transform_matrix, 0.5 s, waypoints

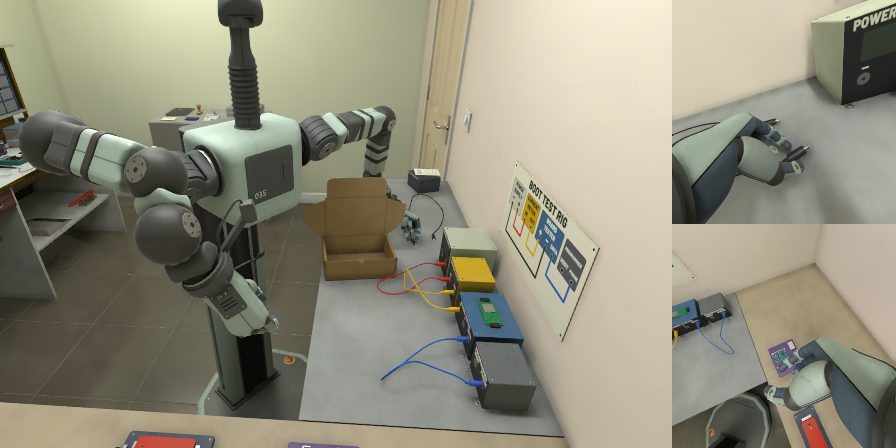R 483 -298 384, -37 65 -67, 81 -14 -57, 13, tips 12 22 104, 12 59 105, 5 36 62, -8 34 56. L 222 557 21, 41 -28 -86, -55 -84 1, 11, tips 13 -22 104, 13 -56 105, 5 -37 63, -8 -34 56. Base. Camera 866 -567 788, -59 64 -49, 73 68 1
right matrix: 0.463 0.808 -0.366 0.483 0.749 -0.136 0.648 -0.298 0.474 -0.574 -0.668 0.384; gripper: 0.013; thumb: 0.012 0.022 0.104; index: 0.012 0.059 0.105; middle: 0.005 0.036 0.062; ring: -0.008 0.034 0.056
left matrix: 0.726 -0.548 0.415 0.222 -0.469 -0.836 -0.283 0.557 0.502 0.011 -0.865 0.021; gripper: 0.011; thumb: 0.013 -0.022 0.104; index: 0.013 -0.056 0.105; middle: 0.005 -0.037 0.063; ring: -0.008 -0.034 0.056
base: 0.000 0.000 0.000

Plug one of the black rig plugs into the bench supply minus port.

right matrix: 0.463 0.807 -0.366 0.483 0.749 -0.136 0.648 -0.298 0.473 -0.575 -0.668 0.384
left matrix: 0.726 -0.548 0.415 0.223 -0.469 -0.836 -0.283 0.558 0.503 0.011 -0.864 0.010; index: 0.012 -0.056 0.105; middle: 0.005 -0.037 0.062
